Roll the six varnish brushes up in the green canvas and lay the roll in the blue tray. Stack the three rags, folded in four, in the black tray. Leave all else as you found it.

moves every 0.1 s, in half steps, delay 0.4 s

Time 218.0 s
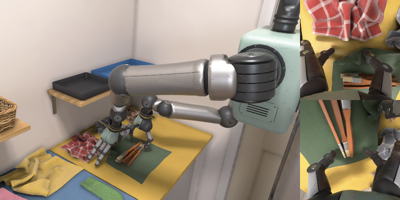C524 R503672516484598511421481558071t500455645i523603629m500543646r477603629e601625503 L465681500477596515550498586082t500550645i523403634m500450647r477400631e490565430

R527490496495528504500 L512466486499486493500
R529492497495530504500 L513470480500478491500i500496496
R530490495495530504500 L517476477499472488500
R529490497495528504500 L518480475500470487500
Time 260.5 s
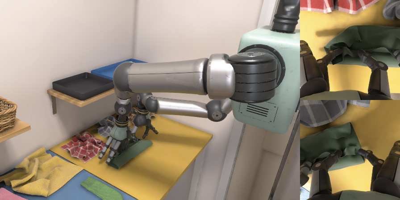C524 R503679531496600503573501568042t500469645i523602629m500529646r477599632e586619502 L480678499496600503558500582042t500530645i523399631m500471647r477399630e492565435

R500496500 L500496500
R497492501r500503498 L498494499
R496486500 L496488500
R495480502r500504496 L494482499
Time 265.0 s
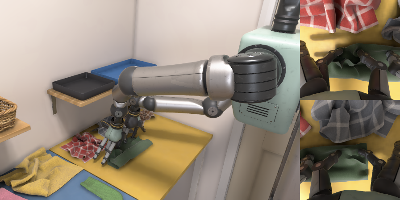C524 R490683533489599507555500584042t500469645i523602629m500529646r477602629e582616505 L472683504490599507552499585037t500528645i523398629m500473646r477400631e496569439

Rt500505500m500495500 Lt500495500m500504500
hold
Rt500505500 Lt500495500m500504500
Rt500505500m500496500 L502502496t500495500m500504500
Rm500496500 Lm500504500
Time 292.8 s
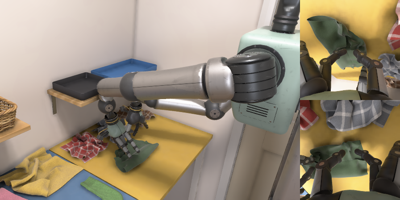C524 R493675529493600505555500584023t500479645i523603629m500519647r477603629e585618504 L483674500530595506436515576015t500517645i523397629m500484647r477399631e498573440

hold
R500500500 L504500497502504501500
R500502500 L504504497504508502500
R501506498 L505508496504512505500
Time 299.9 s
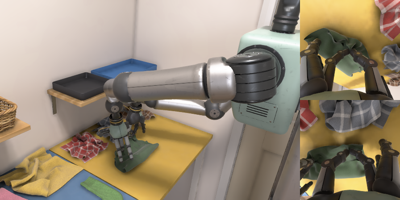C524 R493675530493600505555500584000t500490646i523578645m500506648r477578645e585618505 L481675499512599507465498593000t500508646i523423645m500493648r477413641e491570431

L499494497502510505500
hold
hold
hold
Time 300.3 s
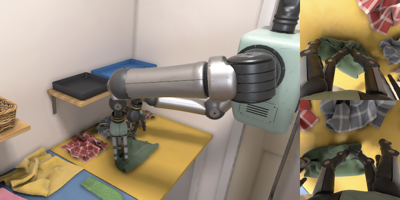C524 R493673531493600505555500584000t500490646i523578645m500506648r477578645e585618505 L479672500502600508482493598000t500508646i523423645m500493648r477413641e490567429

hold
hold
L502498501
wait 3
R503494499 L501496498499506502500
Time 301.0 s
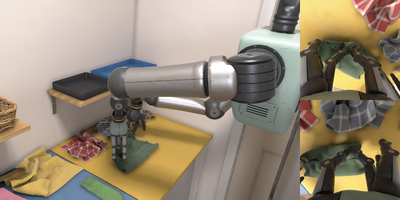C524 R493672531493600505555500584000t500490646i523578645m500506648r477578645e585618505 L479672499501600508484492598000t500508646i523423645m500493648r477413641e489567429

R504492500 L499494497498512504500
R504490500 L498490499499518506500
R504486500 L496486500498526508500
R504482500 L492484498495530509500
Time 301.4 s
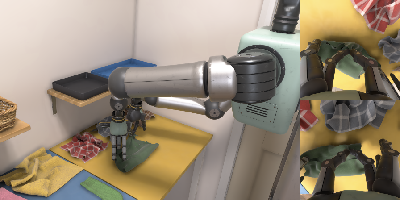C524 R493672531493600505555500584000t500490646i523578645m500506648r477578645e585618505 L479672500501600508486493599000t500508646i523423645m500493648r477413641e490566429

R506484501 L494486499496532507500
R507484499 L492484498498532508500
R507482499 L496484495498532508500
R511480497 L498480492496532507500
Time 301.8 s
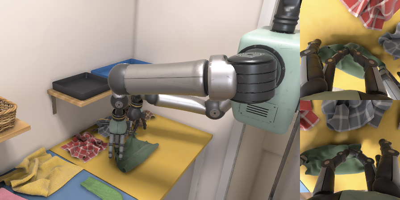C524 R494670531493600505555500584000t500490646i523578645m500506648r477578645e585618506 L477670500497600506504494600000t500508646i523423645m500493648r477413641e489563431

R514480496 L501478489497532505500
R514478494501500503500 L502478488497532505500
R515480492 L504480488498530504500
R513484493 L505484491499524502500
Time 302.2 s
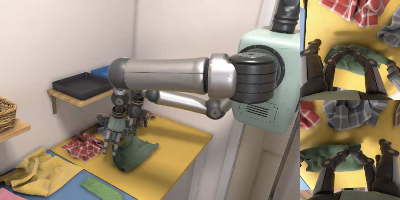C524 R495666531493600505555500584000t500490646i523578645m500506648r477578645e586618506 L476667499493600505529497596000t500508646i523423645m500493648r477413641e489559431

R506488497 L504488493499514502500
L502494496499506502500
R502496501 L501496498500502500500
hold
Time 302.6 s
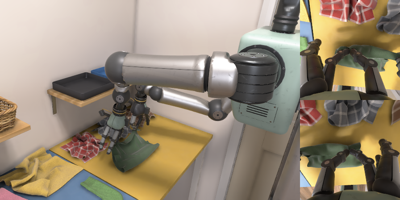C524 R498662530491599505555500584000t500490646i523578645m500506648r477578645e589620507 L476663497491599506549499587000t500508646i523423645m500493648r477413641e487554428

R503498499502500501500
hold
hold
hold
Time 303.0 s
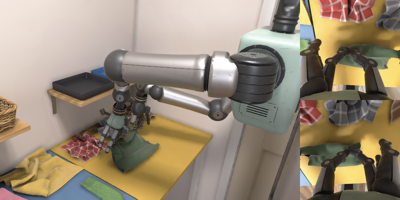C524 R498662530492600505555500584000t500490646i523578645m500506648r477578645e589620507 L476662496491599505552500586000t500508646i523423645m500493648r477413641e486554428

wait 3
R504494500 L504496497
R505490498 L505490496
R508486498 L504484493
R512482499 L503480490
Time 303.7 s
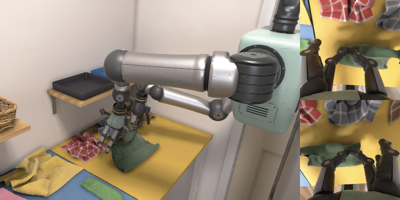C524 R498662529491599506555500584000t500490646i523578645m500506648r477578645e590620507 L476662496491599506551500586000t500508646i523423645m500493648r477413641e486554428

R513480498 L506480489
R511480497 L506480489
R509480496 L507482490
R509482496 L506482492
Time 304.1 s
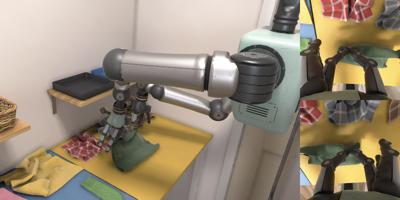C524 R499660529491599506555500584000t500490646i523578645m500506648r477578645e590620507 L476660495491599506551500586000t500508646i523423645m500493648r477413641e486553427

R509482496 L506482492
R509484496 L506482492
R508486498 L507486495
R505490498 L505490498
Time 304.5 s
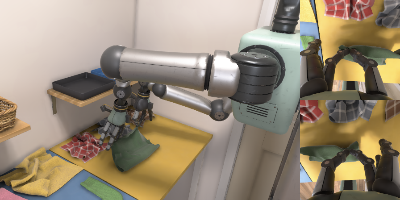C524 R501655529491599506555500584000t500490646i523578645m500506648r477578645e591621508 L477656493491599506552500586000t500508646i523423645m500493648r477413641e484550424

Re496498491
R503498499
hold
hold
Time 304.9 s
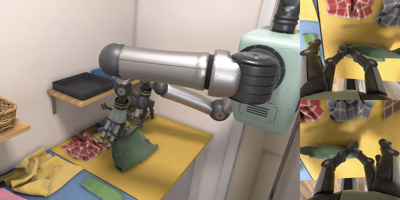C524 R502652528491599506555500584000t500490646i523578645m500506648r477578645e592621509 L478653492491599506551500586000t500508646i523423645m500493648r477413641e484548422

hold
hold
hold
hold
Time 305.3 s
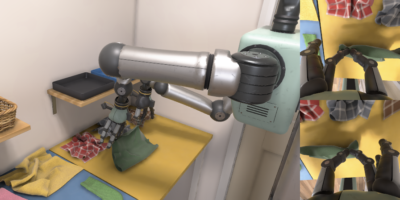C524 R502652528491599506555500584000t500490646i523578645m500506648r477578645e592621507 L478653492491599506551500586000t500508646i523423645m500493648r477413641e484548422

hold
R504496497 L504496497
R505494496 L505494496
R508492493 L508490493
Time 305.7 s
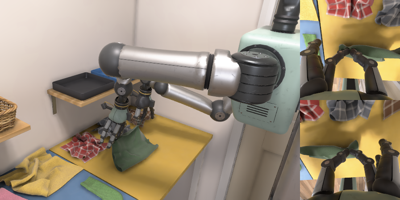C524 R502652528491599506555500584000t500490646i523578645m500506648r477578645e592621507 L478653492491599506551500586000t500508646i523423645m500493648r477413641e484548422

R511488492 L509488491
R513488493 L509488491
R513488493 L510488490
R513488493 L512488490
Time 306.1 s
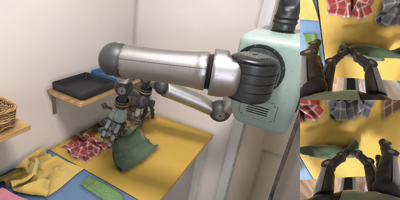C524 R503652527491599506555500584000t500490646i523578645m500506648r477578645e592621507 L479652492491599506552500586000t500508646i523423645m500493648r477413641e484547422

R513488493 L511488492
R512488490 L511488492
R512490490 L511488492
R510490494 L509490496
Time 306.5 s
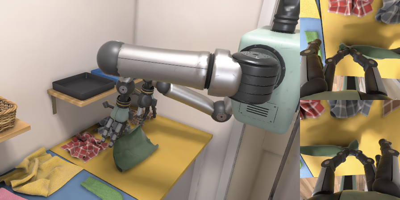C524 R505649526491599506555500584000t500490646i523578645m500506648r477578645e594622507 L481650490491599506551500586000t500508646i523423645m500493648r477413641e483546420

R506494497 L506494497
L504496497
hold
hold
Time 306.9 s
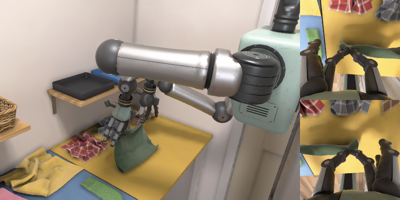C524 R507647524491599506555500584000t500490646i523578645m500506648r477578645e595622507 L482648489491599506551500586000t500508646i523423645m500493648r477413641e482545418

R503496499
hold
R504498497 L505498498
R508500493 L510498494500502500500
R517502489 L517500489
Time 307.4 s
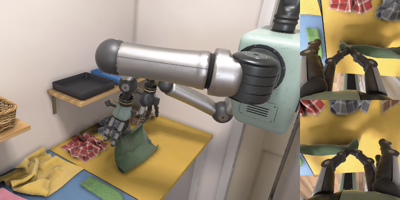C524 R507647524491599506555500584000t500490646i523578645m500506648r477578645e595622507 L483647488491599506551500586000t500508646i523423645m500493648r477413641e482545418

R527504483498500499500 L526502480498504499500e498496495
R533506477 L534504475498504499500
R536508474499500497500 L536506474498504499500
R537512472 L537510472
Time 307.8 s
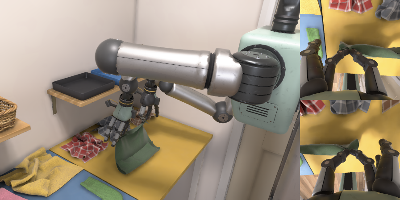C524 R508647523491599506555500584000t500490646i523578645m500506648r477578645e597623507 L484647488491599506552500585000t500508646i523423645m500493648r477413641e482545417

R535514473 L536512471
R534516475 L535516473
R534518475 L534518475
R533522477 L533522477
